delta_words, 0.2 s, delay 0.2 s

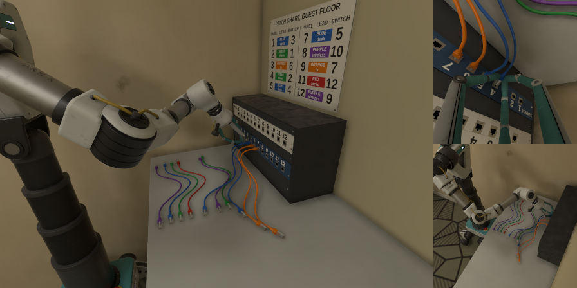R 85 349 820, 48 79 38, -58 -4 82, 6, tips 0 -19 198, 4 2 200, -4 2 199. Base. Camera 1262, -3 40 92, 100 6 0

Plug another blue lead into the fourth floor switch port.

R right 2 up 6 away 5 tipnear 4 cw 7 tipleft 12 open 7t500508498i484491493m515492493 B500500500
